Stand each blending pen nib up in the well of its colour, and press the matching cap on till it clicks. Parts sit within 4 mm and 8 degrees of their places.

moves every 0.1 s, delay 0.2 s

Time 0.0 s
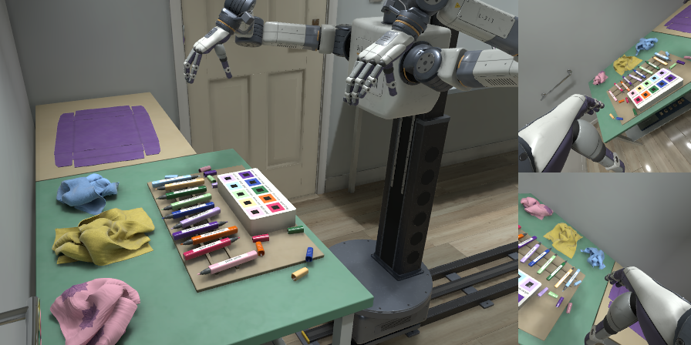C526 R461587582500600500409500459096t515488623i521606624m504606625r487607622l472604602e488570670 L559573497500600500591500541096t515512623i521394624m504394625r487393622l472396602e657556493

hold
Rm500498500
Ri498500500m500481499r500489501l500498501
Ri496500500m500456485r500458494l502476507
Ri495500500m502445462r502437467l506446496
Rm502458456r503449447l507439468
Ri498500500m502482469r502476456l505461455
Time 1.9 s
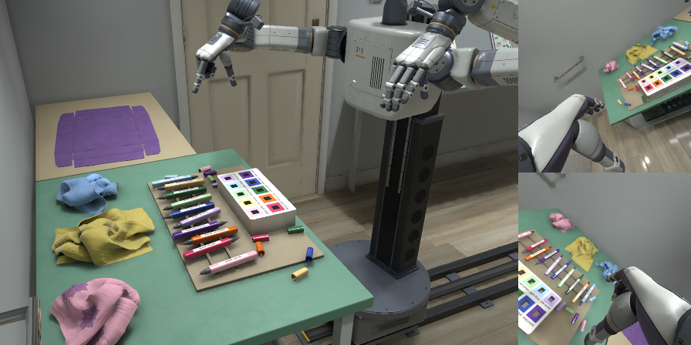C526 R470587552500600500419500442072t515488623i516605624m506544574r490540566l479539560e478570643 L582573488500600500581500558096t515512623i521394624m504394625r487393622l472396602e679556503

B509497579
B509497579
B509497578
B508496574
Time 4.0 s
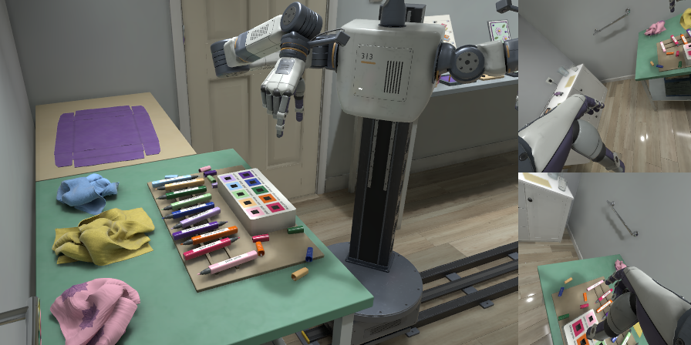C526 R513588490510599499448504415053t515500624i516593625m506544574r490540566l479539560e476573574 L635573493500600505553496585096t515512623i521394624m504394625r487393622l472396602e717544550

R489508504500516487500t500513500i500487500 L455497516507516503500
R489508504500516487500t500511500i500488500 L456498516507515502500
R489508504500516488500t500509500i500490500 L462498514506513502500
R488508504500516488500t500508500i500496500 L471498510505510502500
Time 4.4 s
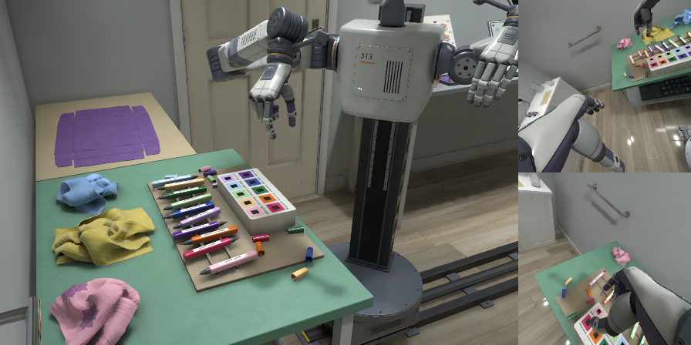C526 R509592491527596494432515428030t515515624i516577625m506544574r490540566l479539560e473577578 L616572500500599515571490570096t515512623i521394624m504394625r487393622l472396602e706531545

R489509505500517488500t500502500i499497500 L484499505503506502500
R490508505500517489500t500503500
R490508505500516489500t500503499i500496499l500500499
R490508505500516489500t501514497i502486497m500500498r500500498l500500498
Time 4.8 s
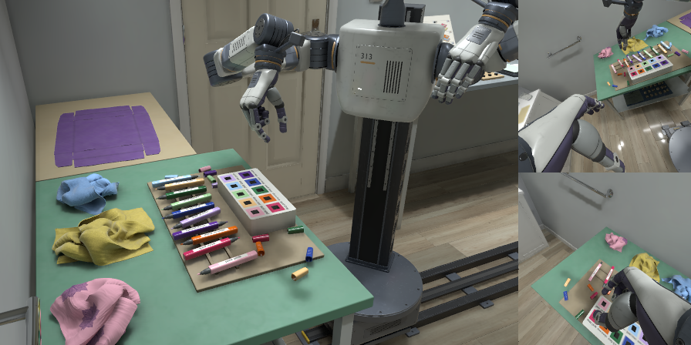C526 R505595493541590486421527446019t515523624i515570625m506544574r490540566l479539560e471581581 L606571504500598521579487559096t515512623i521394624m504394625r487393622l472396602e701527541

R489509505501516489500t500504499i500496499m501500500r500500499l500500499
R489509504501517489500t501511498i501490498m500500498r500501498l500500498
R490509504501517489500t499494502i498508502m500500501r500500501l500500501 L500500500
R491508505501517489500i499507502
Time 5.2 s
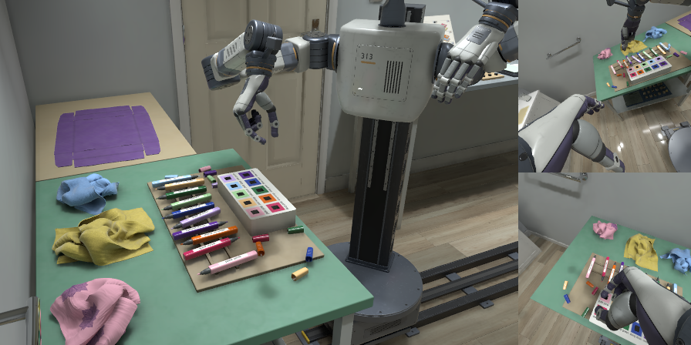C526 R501598494550583475416541465006t516531623i516562624m507543573r490540565l479539558e469584585 L606571504500598521579488560096t515512623i521394624m504394625r487393622l472396602e701528541

R490508505501517489500
R490508505501517489500
R490509505501517490500
R490509505502517490500
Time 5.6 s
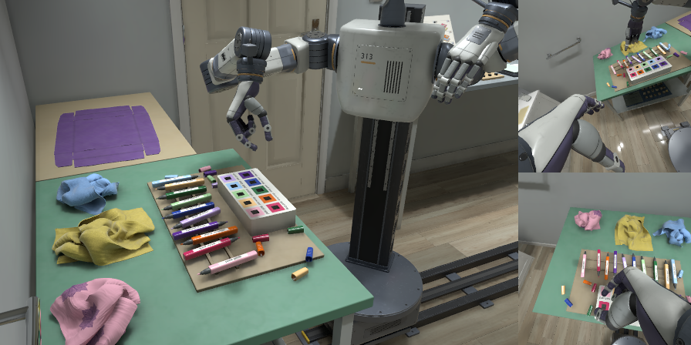C526 R497601496555575463417554487014t515526625i515568626m506544574r490540566l479539559e467588588 L606571504500598521579488560096t515512623i521394624m504394625r487393622l472396602e701528541

R491508505502517490500
R491508505502517490500
R491508505502518490500
R491509504502518490500
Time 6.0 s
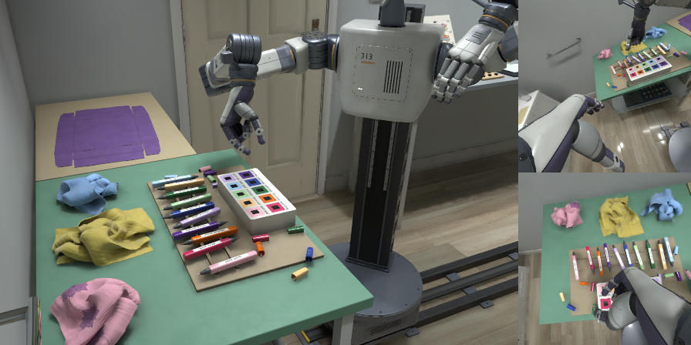C526 R493604497555568451425566508015t515526625i515568626m506544574r490540566l479539559e466591592 L606571504500598521579488560096t515512623i521394624m504394625r487393622l472396602e701528541

R491508504502517490500e499510507
R491509505502517490500e500511505
R491508505502518491500e499508506
R492508505503518491500
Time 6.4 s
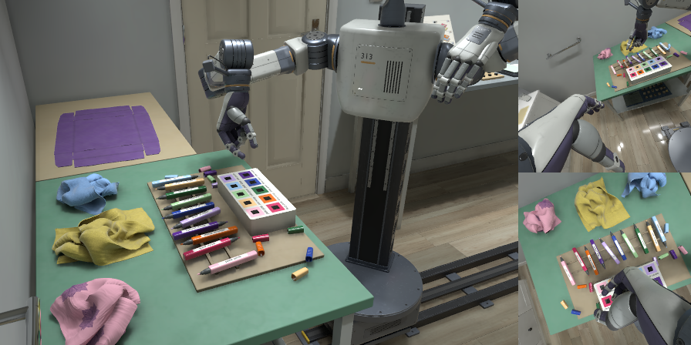C526 R489608499550561439440576527015t515526625i515568626m506544574r490540566l479539559e466595594 L606571504500598521579488560096t515512623i521394624m504394625r487393622l472396602e701528541

R492507504503517491500
R492508504503517491500
R492508504503518491500
R492508504503518491500
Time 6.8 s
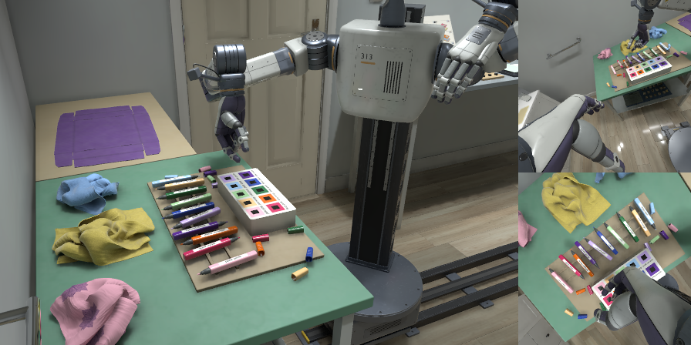C526 R486611500542558430459581543015t515526625i515568626m506544574r490540566l479539559e465597597 L606571504500598521579488560096t515512623i521394624m504394625r487393622l472396602e701528541

R492508504503518491500
R492508505503518491500
R492507504503517491500
R492508504503517491500
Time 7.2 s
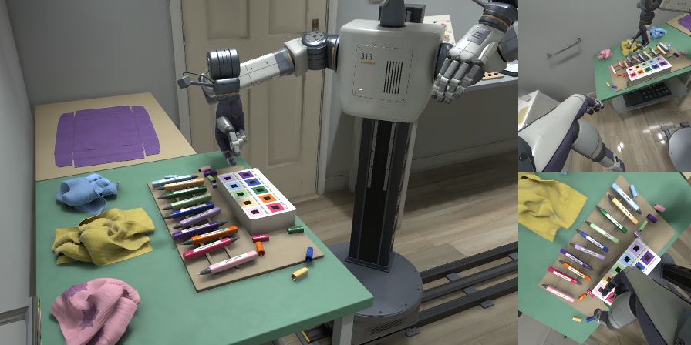C526 R482614502530556423483582554015t515526625i515568626m506544574r490540566l479539559e465599599 L606571504500598521579488560096t515512623i521394624m504394625r487393622l472396602e701528541

R492507504504518491500
R492507504504518491500
R492508503504518491500
R492508503504517492500
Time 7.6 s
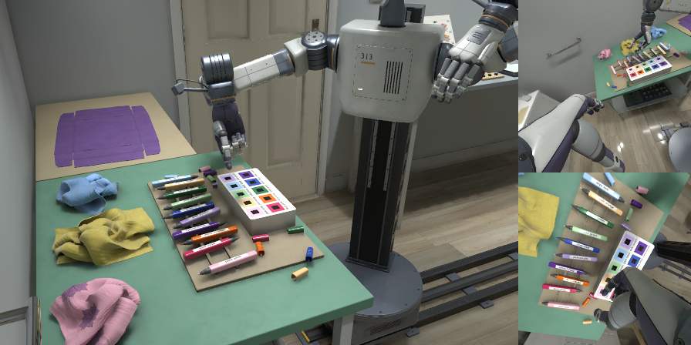C526 R478617503517557420508580559015t515526625i515568626m506544574r490540566l479539559e465600600 L606571504500598521579488560096t515512623i521394624m504394625r487393622l472396602e701528541

R493507503504517492500
R493507503504518491500
R492507503505518491500
R492507503505518492500
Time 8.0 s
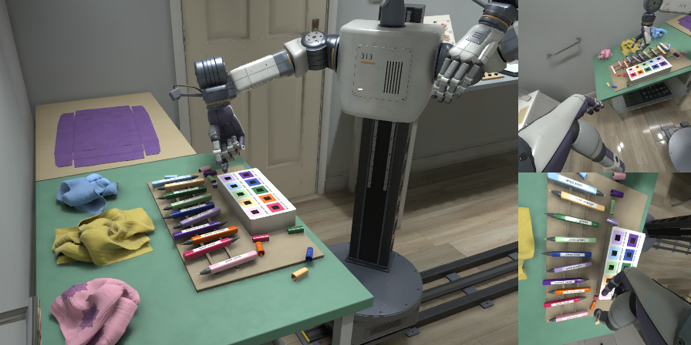C526 R474620505504561421532574558015t515526625i515568626m506544574r490540566l479539559e465602601 L606571504500598521579488560096t515512623i521394624m504394625r487393622l472396602e701528541

R492507503504518492500
R492507503504517492500
R492506503505517491500
R492507503505518491500
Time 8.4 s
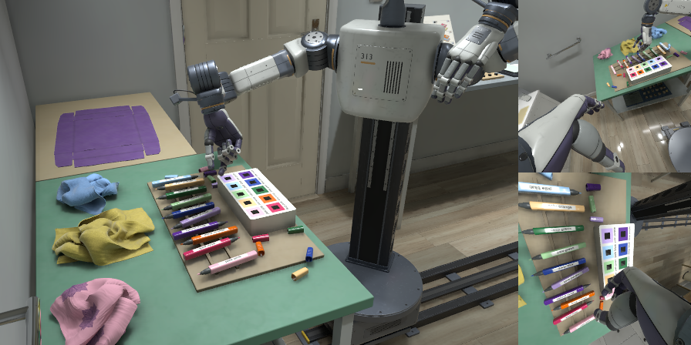C526 R470623506491566425555565551015t515526625i515568626m506544574r490540566l479539559e465603602 L606571504500598521579488560096t515512623i521394624m504394625r487393622l472396602e701528541

R492507502505518492500
R491507502505517492500
R492507502505517492500
R492507503505518491500
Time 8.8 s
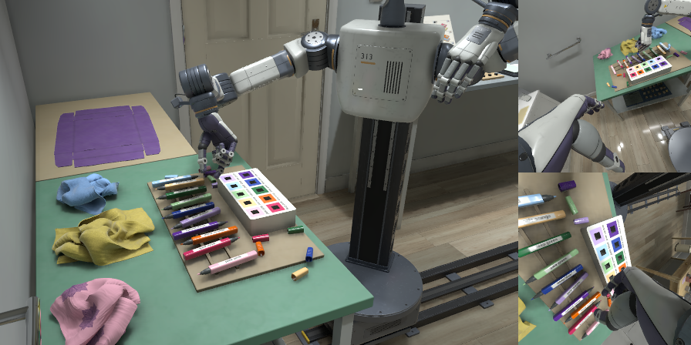C526 R467626507482573434574554539015t515526625i515568626m506544574r490540566l479539559e466604602 L606571504500598521579488560096t515512623i521394624m504394625r487393622l472396602e701528541

R492506502505518492500
R491506502506518492500
R491507502506517492500
R491507502505517491500
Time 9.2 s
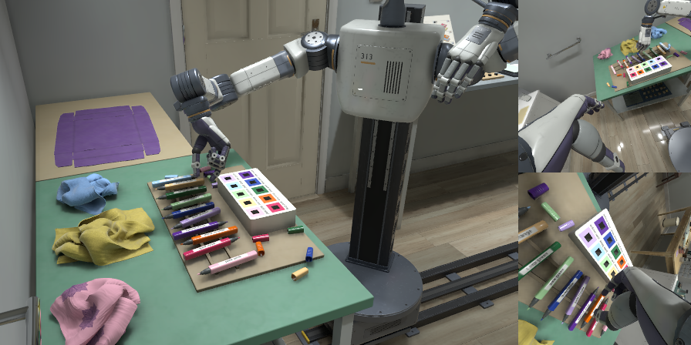C526 R463629509476580445588542522015t515526625i515568626m506544574r490540566l479539559e466605601 L606571504500598521579488560096t515512623i521394624m504394625r487393622l472396602e701528541

R491507502505517491500
R491507502506517492500
R491507502506517492500
R490507502506518492500
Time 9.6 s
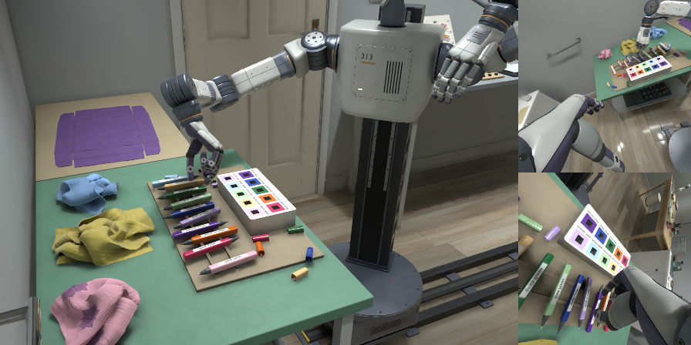C526 R459633510474587458596529502015t515526625i515568626m506544574r490540566l479539559e466605601 L606571504500598521579488560096t515512623i521394624m504394625r487393622l472396602e701528541

R490507502506517491500
R491507501506517491500e503503496
R491507501506517492500e503503496
R490507502506517492500
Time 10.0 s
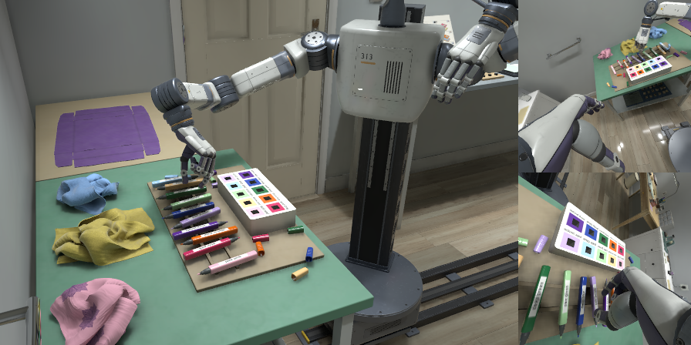C526 R455636512477593472596518480015t515526625i515568626m506544574r490540566l479539559e467606599 L606571504500598521579488560096t515512623i521394624m504394625r487393622l472396602e701528541

R489507502506517492500
R490507502506517491500
R490507502506517491500
R489507502506517491500
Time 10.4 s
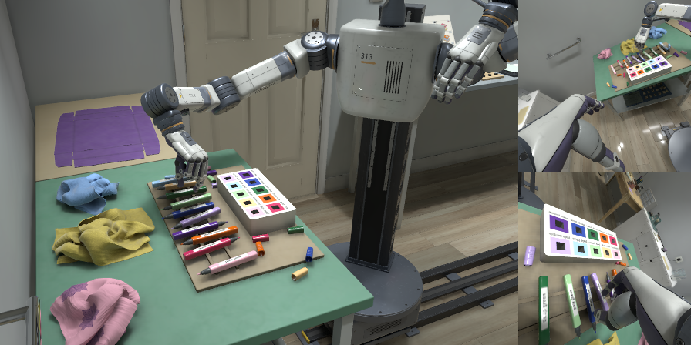C526 R451639513483598486590509458015t515526625i515568626m506544574r490540566l479539559e468606598 L606571504500598521579488560096t515512623i521394624m504394625r487393622l472396602e701528541

R489508502506517491500
R490507502506516492500
R494504502504511495500
hold
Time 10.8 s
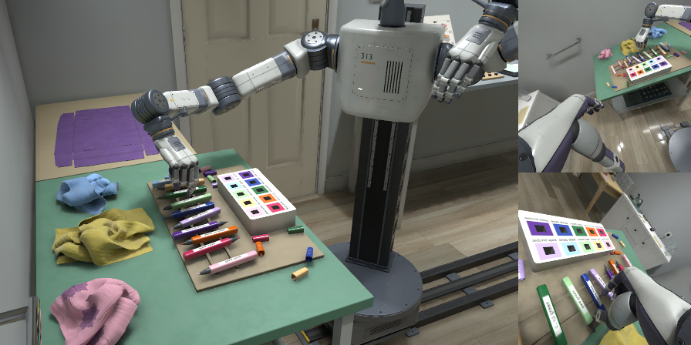C526 R448642514495600497579502438015t515526625i515568626m506544574r490540566l479539559e468606596 L606571504500598521579488560096t515512623i521394624m504394625r487393622l472396602e701528541

hold
R500500500
hold
R497502500501503498500
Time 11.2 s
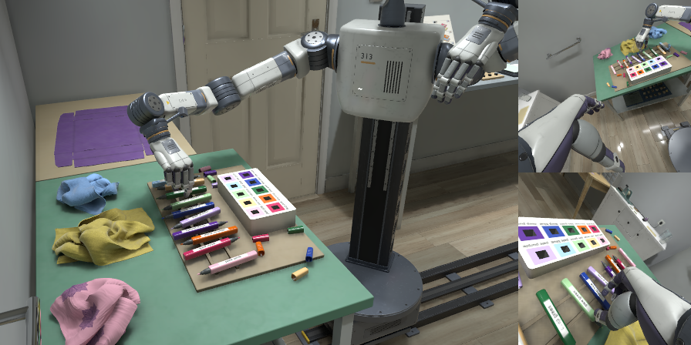C526 R447643515497600500574502433015t515526625i515568626m506544574r490540566l479539559e468606597 L606571504500598521579488560096t515512623i521394624m504394625r487393622l472396602e701528541

R493505501504510495500
R491507502506515492500
R490508503506516491500
R491509502505514492500
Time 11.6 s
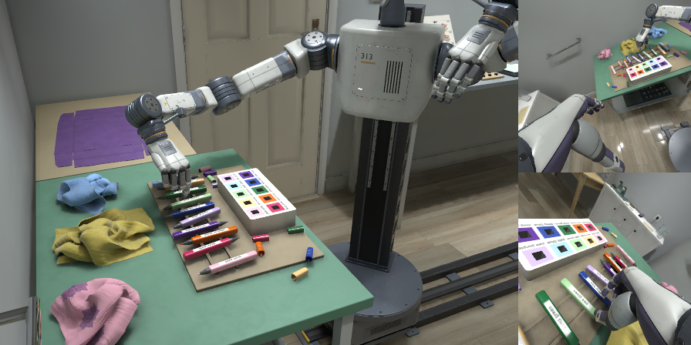C526 R445644515504600505566501425015t515526625i515568626m506544574r490540566l479539559e468605595 L606571504500598521579488560096t515512623i521394624m504394625r487393622l472396602e701528541

R493510502504511494500
R496508501503507496500
hold
hold
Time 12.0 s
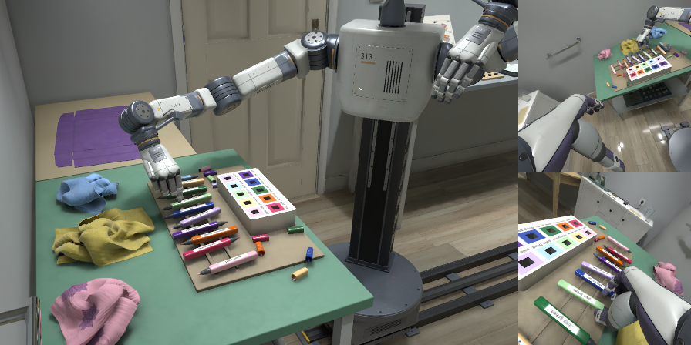C526 R442648516515599509553500415015t515526625i515568626m506544574r490540566l479539559e469605594 L606571504500598521579488560096t515512623i521394624m504394625r487393622l472396602e701528541

hold
R498508499500501501500t500507500i500494500
R498516498
R499517499i500494500
R499512499t500506500i500494500
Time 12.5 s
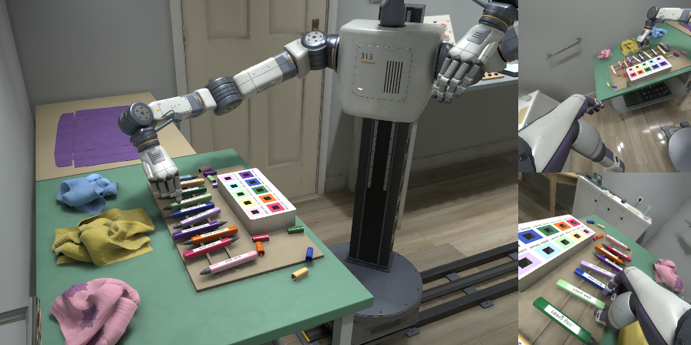C526 R442650516514599509552500414011t515529625i515565626m506544574r490540566l479539559e469606593 L606571504500598521579488560096t515512623i521394624m504394625r487393622l472396602e701528541

R500506500t500505500i501494500
Rt501502499i501497499
Rt502506497i501494497m500500498r500501498l500500498
Rm500500497r500500497l501500497
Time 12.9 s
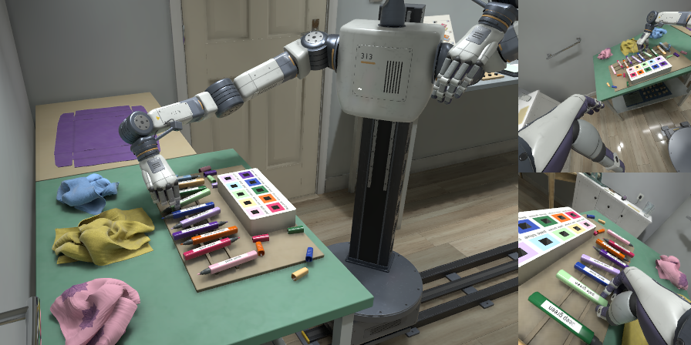C526 R441654516514599509552500414004t514533625i515561626m506544574r490540566l479539559e470606593 L606571504500598521579488560096t515512623i521394624m504394625r487393622l472396602e701528541

Rt501508498i501492498m500500497
R500498500m500500497r500500497l501501497
R502491500498499500500
R504483501496497501500m500500497r500500497
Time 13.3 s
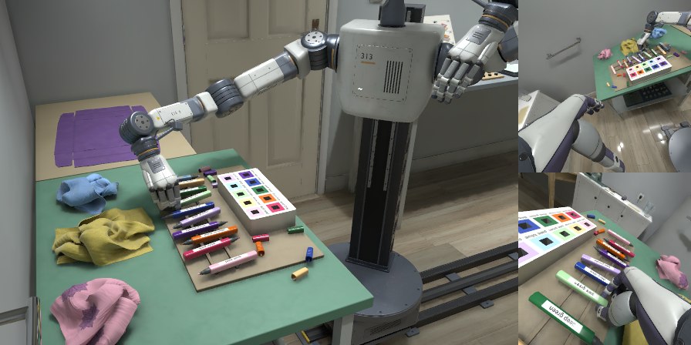C526 R441654516514599509552500414003t515533624i516560625m506544571r490540563l479539557e470606593 L606571504500598521579488560096t515512623i521394624m504394625r487393622l472396602e701528541

R508477502492494503500m500500497r500501498l500501498
R511474502488492504500
R514474503486490504500
R515474503485489504500
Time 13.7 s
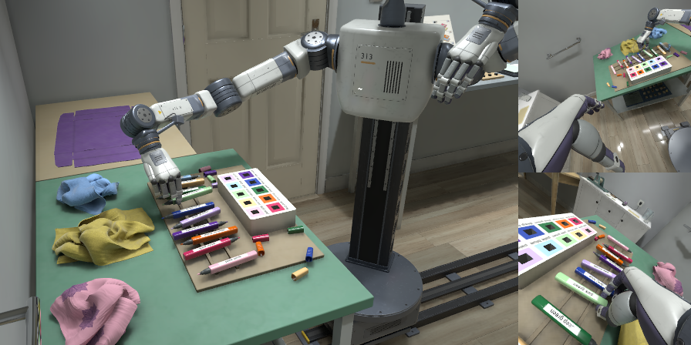C526 R444647516511599502557495418004t515533624i516560626m506544568r490541560l479541554e468608600 L606571504500598521579488560096t515512623i521394624m504394625r487393622l472396602e701528541

R515477503484489504500e498510521
R515479503484490504500e500511519
R515482504485490505500
R514483504485489505500
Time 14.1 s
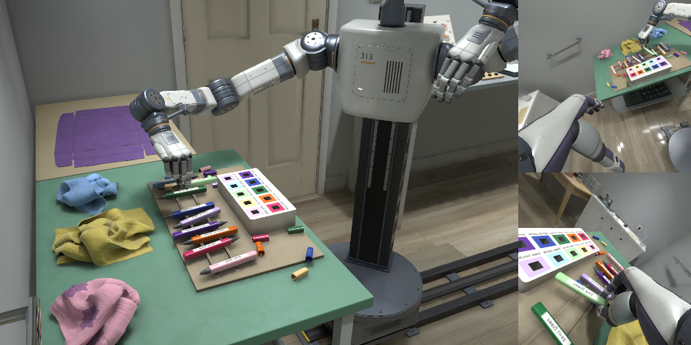C526 R450637516506598481569482430003t515533624i516560626m506544567r490541560l479541553e466612609 L606571504500598521579488560096t515512623i521394624m504394625r487393622l472396602e701528541

R514485503485489504500
R514486502485489504500
R514487503484489504500
R514489503484489505500
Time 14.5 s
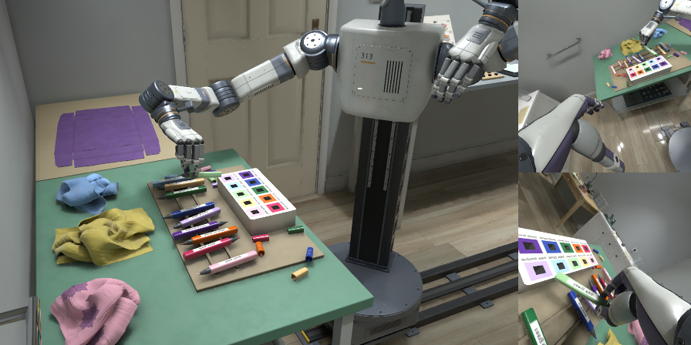C526 R455630517504592461580474446003t515533624i516560626m506544567r490541560l479541553e467614615 L606571504500598521579488560096t515512623i521394624m504394625r487393622l472396602e701528541

R515491503485489505500
R515491502485489505500
R514492502485489504500
R514494502484489504500
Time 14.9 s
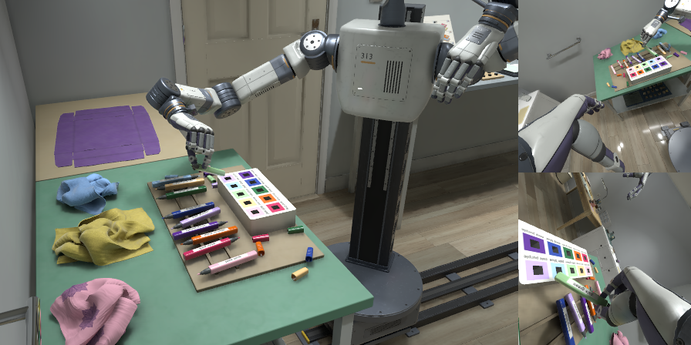C526 R461625517505582442589471465003t515533624i516560626m506544567r490541560l479541553e468618620 L606571504500598521579488560096t515512623i521394624m504394625r487393622l472396602e701528541

R514494503484489504500
R513494503485489505500
R513494502485489505500
R514495501485489505500
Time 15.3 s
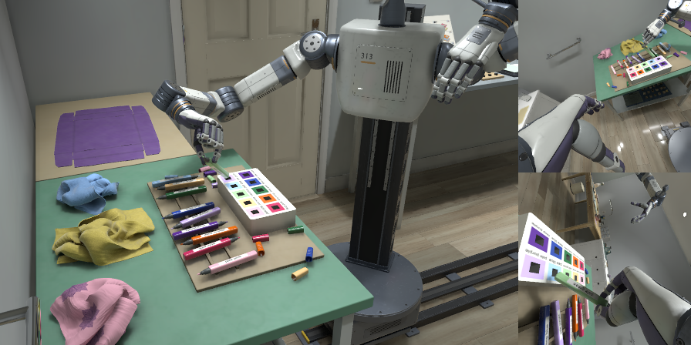C526 R467621518510567427595471486003t515533624i516560626m506544567r490541560l479541553e470622622 L606571504500598521579488560096t515512623i521394624m504394625r487393622l472396602e701528541

R514496501485489504500 L500500500
R513496502485489505500
R513498502485489505500e509513495
R513498501485490505500
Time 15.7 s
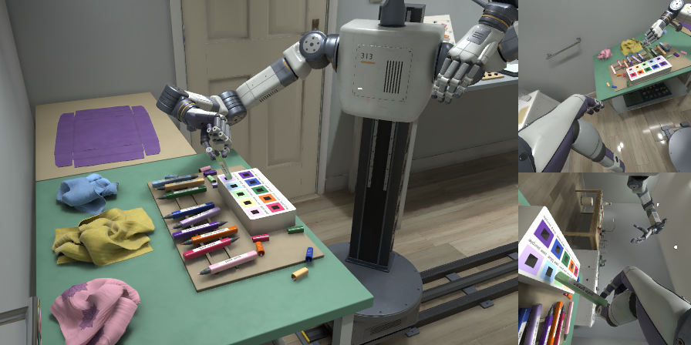C526 R473618518518551416597477507003t515533624i516560626m506544567r490541560l479541553e473626622 L606571504500598521579488560096t515512623i521394624m504394625r487393622l472396602e701528541

R513500501485489504500
R513500501485489504500
R513503501485490504500
R512504501486490504500
